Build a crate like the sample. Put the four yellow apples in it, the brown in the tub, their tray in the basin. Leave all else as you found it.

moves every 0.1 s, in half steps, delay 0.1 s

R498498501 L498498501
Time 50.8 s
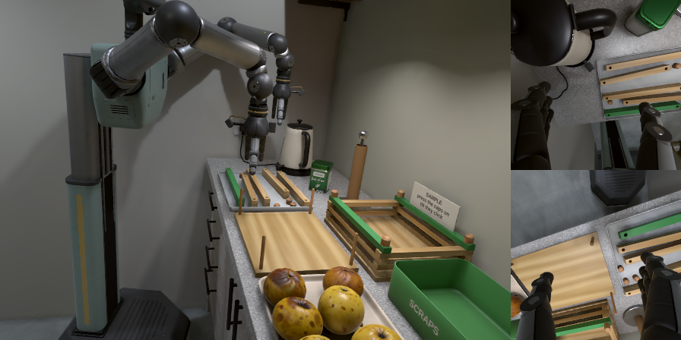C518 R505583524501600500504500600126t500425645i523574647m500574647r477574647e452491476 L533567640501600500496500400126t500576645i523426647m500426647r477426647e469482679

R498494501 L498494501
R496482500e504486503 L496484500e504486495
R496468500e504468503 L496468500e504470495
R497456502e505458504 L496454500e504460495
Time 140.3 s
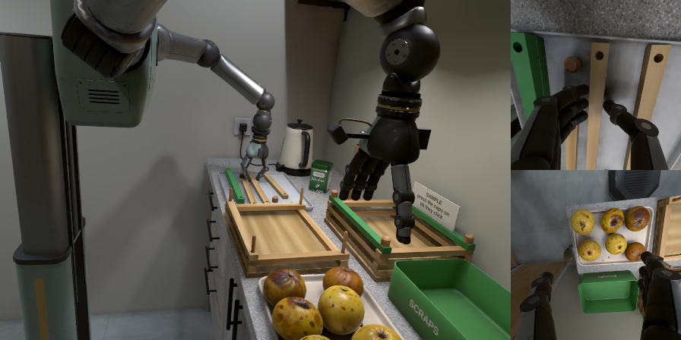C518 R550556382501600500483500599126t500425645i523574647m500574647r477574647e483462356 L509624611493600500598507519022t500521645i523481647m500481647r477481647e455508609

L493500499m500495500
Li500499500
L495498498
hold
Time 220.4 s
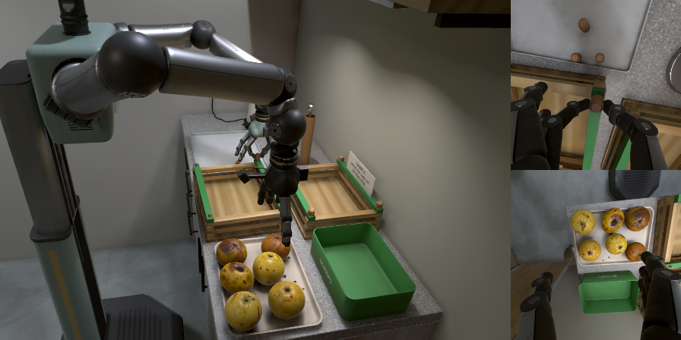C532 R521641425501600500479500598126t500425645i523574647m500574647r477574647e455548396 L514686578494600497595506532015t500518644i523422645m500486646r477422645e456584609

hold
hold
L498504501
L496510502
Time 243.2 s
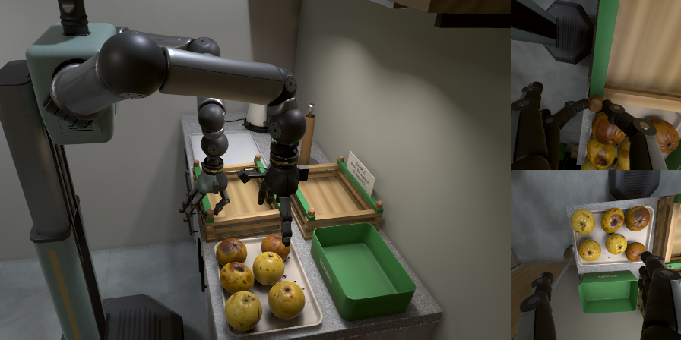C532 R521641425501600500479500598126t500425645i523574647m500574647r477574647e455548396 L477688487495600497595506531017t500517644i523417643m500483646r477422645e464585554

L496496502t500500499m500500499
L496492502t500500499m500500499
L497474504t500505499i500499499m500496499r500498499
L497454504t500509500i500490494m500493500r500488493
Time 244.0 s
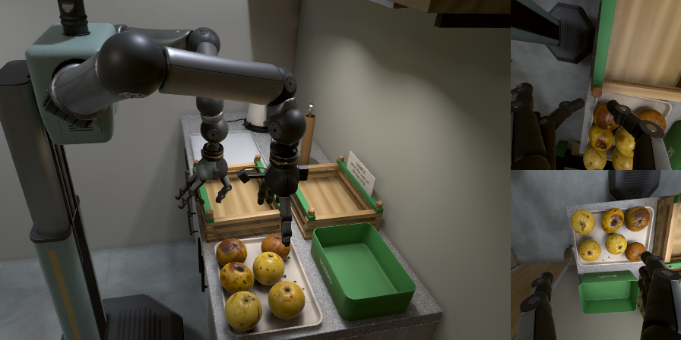C532 R521641425501600500479500598126t500425645i523574647m500574647r477574647e455548396 L477675487495600497595506531034t500526645i523405636m500475646r477408637e464579556

L496498502r500491493
hold
Li500498498
B500496500
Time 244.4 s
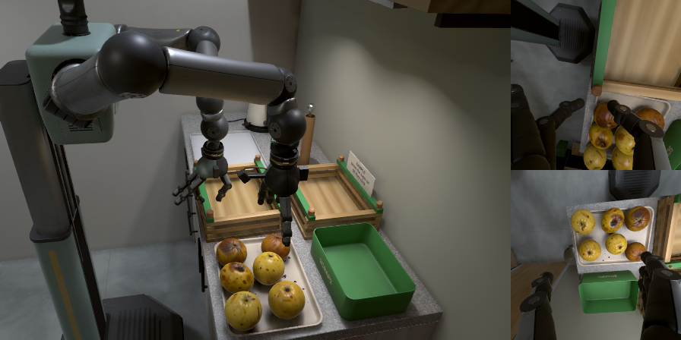C532 R521641425501600500479500598126t500425645i523574647m500574647r477574647e455548396 L477675487495600497595506531034t500526645i523398630m500475646r477398630e464578556

B500490500
B500483500
B500476500
B501469500
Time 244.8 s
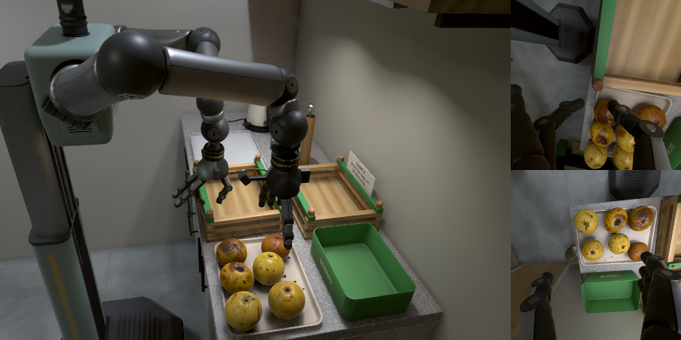C532 R522641422501600500479500598126t500425645i523574647m500574647r477574647e455548392 L477675484495600497595506531034t500526645i523398629m500475646r477398630e465578552

B501463500
B501457500
B500453500
B500449500
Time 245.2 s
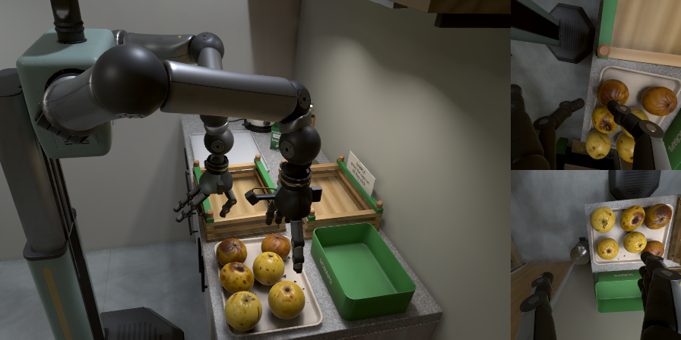C532 R526641403501600500479500598126t500425645i523574647m500574647r477574647e459548377 L482675465495600497595506531034t500526645i523398629m500475646r477398630e468578537

B500446500
B501444500
B501442500
B501442500
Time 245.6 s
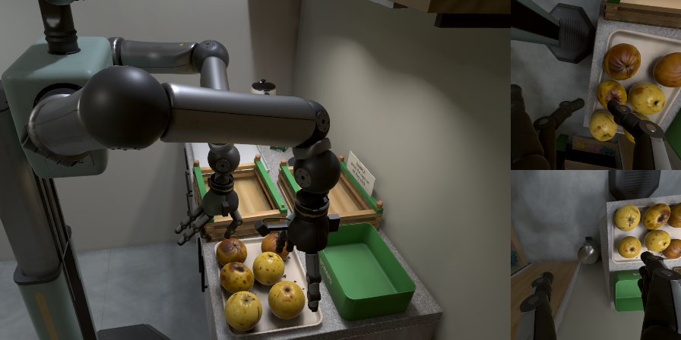C532 R531641383501600500479500598126t500425645i523574647m500574647r477574647e464548355 L486675445495600497595506531034t500526645i523398629m500475646r477398630e473578514

B501442500
B501443500
B501445500
B501449500
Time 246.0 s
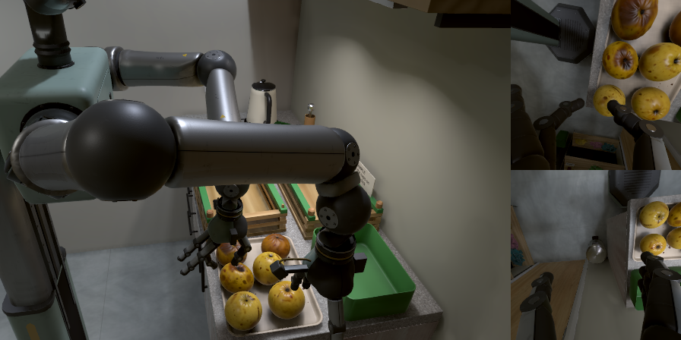C532 R537641356501600500479500598126t500425645i523574647m500574647r477574647e470548330 L493675418495600497595506531034t500526645i523398629m500475646r477398630e479578490

B500452500
B500458500
B501463500
B501468500
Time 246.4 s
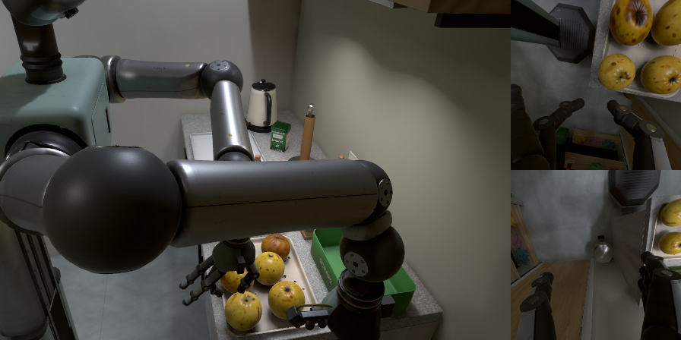C532 R542641335501600501479500598126t500425645i523574647m500574647r477574647e475548310 L497675398495600498595506531034t500526645i523398629m500475646r477398630e484578470

B500475500
B500481500
B500489500
hold
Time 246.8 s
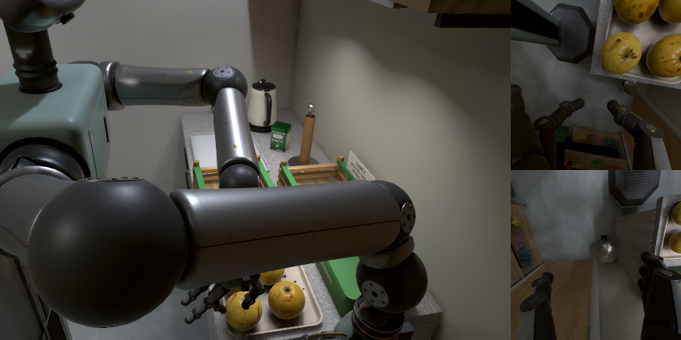C532 R544641326501600501479500598126t500425645i523574647m500574647r477574647e477548299 L500675388495600497595506531034t500526645i523398629m500475646r477398630e486578459

hold
hold
hold
hold
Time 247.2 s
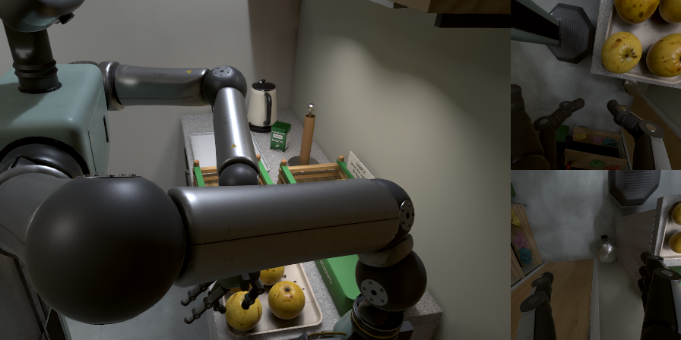C532 R544641326501600500479500598126t500425645i523574647m500574647r477574647e477548298 L499675388495600497595506531034t500526645i523398629m500475646r477398630e487578458

hold
R497498499 L496500527499502498500
L495498561499506498500
L493498591501508497500
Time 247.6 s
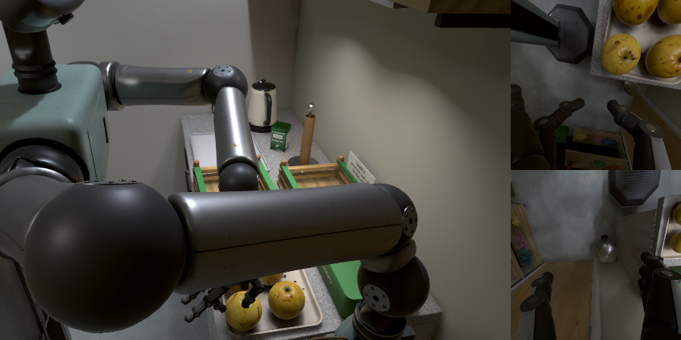C532 R544641325501600501479499598126t500425645i523574647m500574647r477574647e477548297 L499675391496600497595505530034t500526645i523398629m500475646r477398630e487578459

L493500609500508496500
L494502615500510496500
L492500612500510496500
L492500607501510497500e481484595
